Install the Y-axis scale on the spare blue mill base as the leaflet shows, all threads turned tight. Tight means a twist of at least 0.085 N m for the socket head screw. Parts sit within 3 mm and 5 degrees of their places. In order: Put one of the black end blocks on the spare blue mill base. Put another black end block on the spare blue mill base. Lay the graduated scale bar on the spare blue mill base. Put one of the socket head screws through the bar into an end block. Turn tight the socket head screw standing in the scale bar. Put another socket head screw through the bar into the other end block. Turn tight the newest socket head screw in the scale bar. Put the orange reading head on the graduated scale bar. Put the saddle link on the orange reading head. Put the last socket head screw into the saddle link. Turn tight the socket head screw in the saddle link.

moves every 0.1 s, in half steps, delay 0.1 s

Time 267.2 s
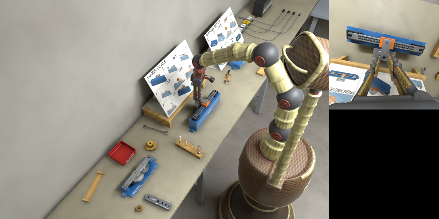C549 R533832570500600500475500403025e600708509

R505498492500374500500
R505496494502374500500
R505496494502374498500
R507498495502374498474
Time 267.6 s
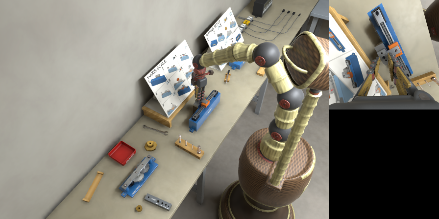C549 R533832568500600500557500418026e601708509

R508500497500374498500
R508500497500382498500
R506500499500422500500
R504498498
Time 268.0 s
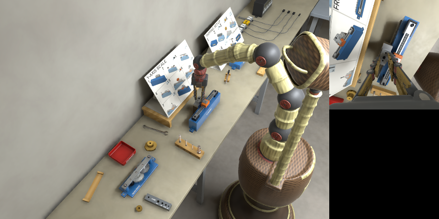C549 R534832568500600500599500490025e601707508

R504498500500494500500
hold
hold
hold
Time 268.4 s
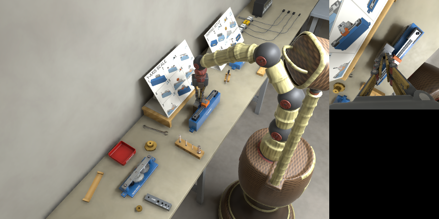C549 R534832568500600500600500505008e602707508

hold
R500498500500550502500
R496498500500598502500
R496498502500624502500
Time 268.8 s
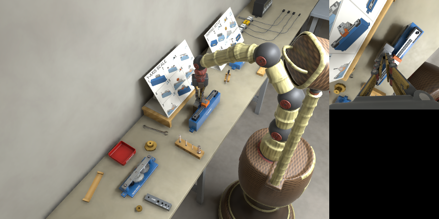C549 R534832568500600500599500483007e601707508

R496498504498624502500
R498498504498626502500
R499498506500626502500
R501498506500626502500
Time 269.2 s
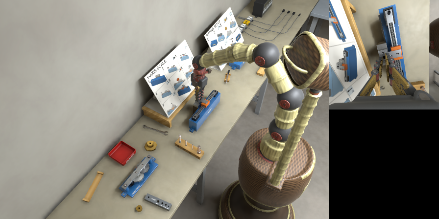C549 R533832568500600500560500420007e601708509

R501498506500626502500
R503498506500626502500
R506498505500626502500
R506498505500626502500
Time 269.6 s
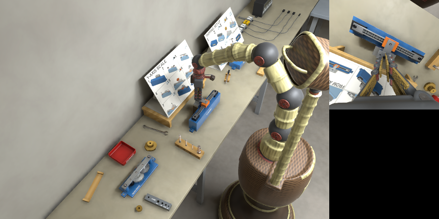C549 R533832570500600500478500402007e600708510

R508498503500626502500
R508498503500626502500
R510498501500626502500
R510498499500626502500
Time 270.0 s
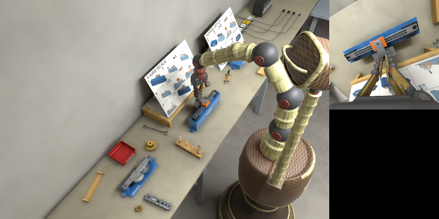C549 R534832571500600500407500464007e601708510

R510498499498626502500
R508498497498626502500
R509498495498626502500
R507498493500626500500
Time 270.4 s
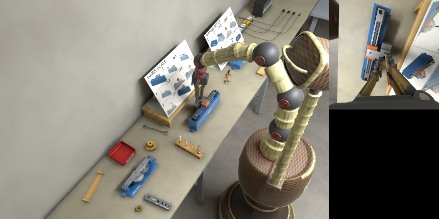C549 R535832571500600500408500539007e601708510

R507498493500626502500
R505498492500626502500
R503498492498626502500
R501498492498626502500
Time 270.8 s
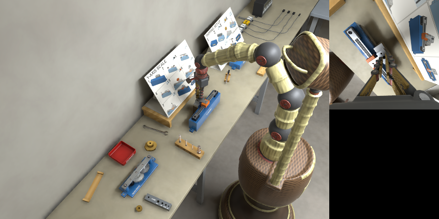C549 R536832570500600501471499596007e602707509

R501498492498618502518
R501496494500578502500
hold
R502494498
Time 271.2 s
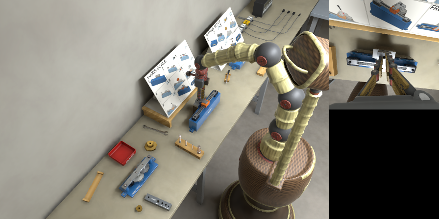C549 R536832569500600500544500590007e602707508

hold
hold
hold
hold
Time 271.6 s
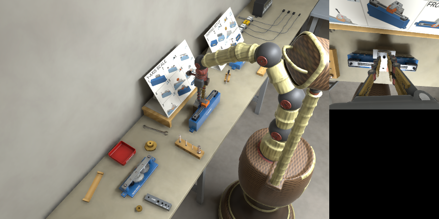C549 R536832568500600501546500589024e603707508

hold
hold
R502498502500452498500
R501496506500404498500
R501496508500376498500
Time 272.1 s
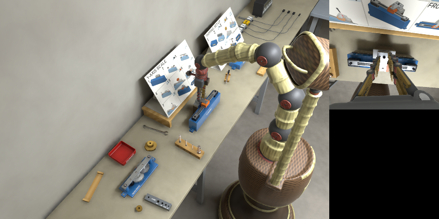C549 R536832569500600500527500596026e602707509

R503496506500374500500
R502498504500374500500
R500498504500374498500
R496498504502374498500
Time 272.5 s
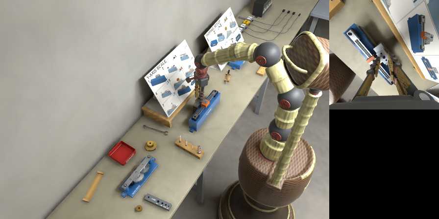C549 R536832570500600500454500589026e602707509

R496496504502374500500
R496496502500374500500
R496496502500374498500
R494496499502374498500
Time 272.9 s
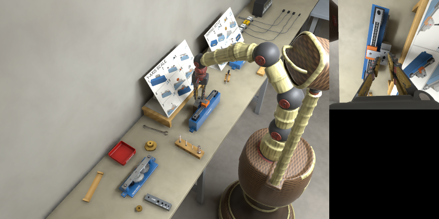C549 R535832571500600500401500511026e601708510

R494496497502374500500
R496498496500374500500
R498498496500374498500
R499498494500374498500
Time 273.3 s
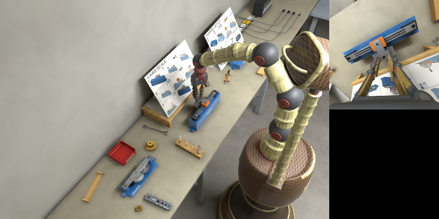C549 R533832570500600500428500431026e600708510

R499496492502374498500
R501496492502376500500
R503496492500376500500
R505498494500374498500
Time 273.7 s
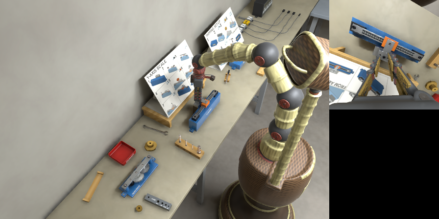C549 R533832569500600500496500400026e600708509

R505498494502374498500
R505498494502374500500
R507498495500374500474
R508498497500374498500
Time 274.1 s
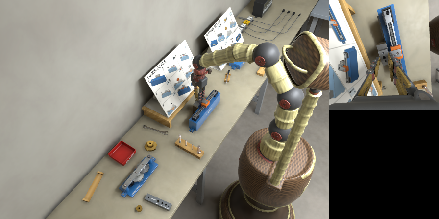C549 R533832568500600500574500432026e601708509

R508500497500382498500
R506500499500422500500
R504500498500468500500
hold
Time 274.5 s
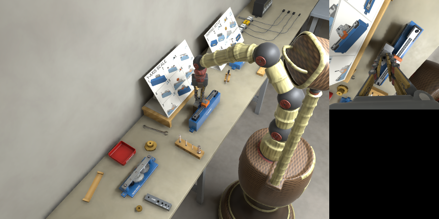C549 R534833568500600500600500502013e601708509

hold
hold
hold
R500498500500548502500
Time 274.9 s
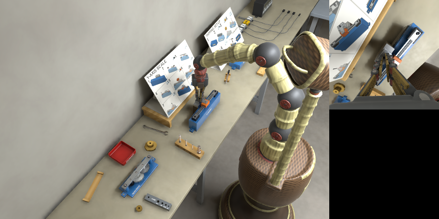C549 R534833568500600500600500504008e601708509

R496498500500596502500
R496498502500624502500
R496498502500626502500
R498498504500626502500
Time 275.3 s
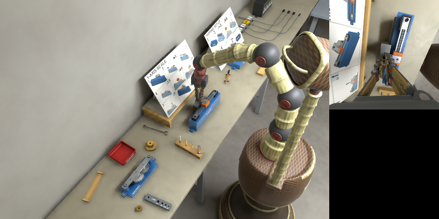C549 R534833568500600500583500444007e601708509

R497498506498626502500
R499498506498626502500
R499498506500626502500
R501498506500626502500
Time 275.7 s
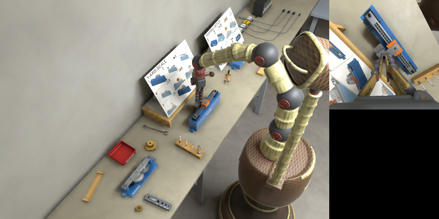C549 R533833569500600500521500402007e600708510

R503498506500626502500
R505498507500626502500
R506498505500626502500
R508498505500626502500
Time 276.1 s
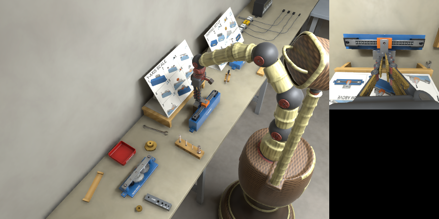C549 R533833570500600500430500428007e600708510

R508498503500626502500
R508498501500626502500
R508498501500626500500
R508498499500626500500
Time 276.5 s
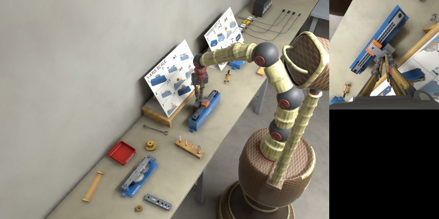C549 R534833571500600500400500496007e601708510

R508498497500626500500
R506498497500626502500
R507498495500626502500
R505498494500626502500
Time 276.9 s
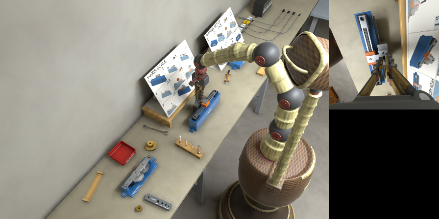C549 R535833570500600500433500574007e601708510

R505500494500626502500
R503500494500626502500
R501498494500618502519
R500496496500576502500
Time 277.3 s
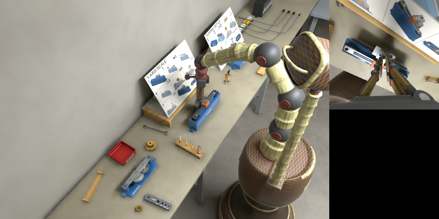C549 R536833569500600501524499597007e602707509

R502496498500532500500
hold
hold
hold
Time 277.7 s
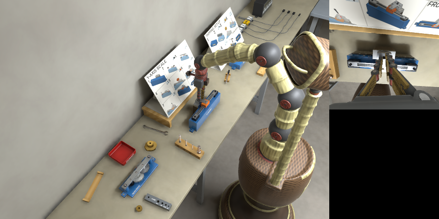C549 R536833569500600500547499588007e602707508

hold
hold
R502496498
hold
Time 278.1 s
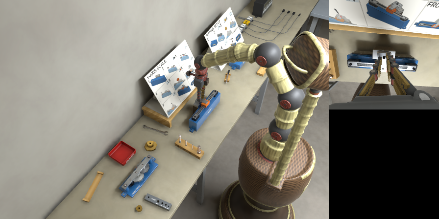C549 R536832569500600501546499589017e602707508

hold
hold
R504496502500452500500
R506496505500404500500
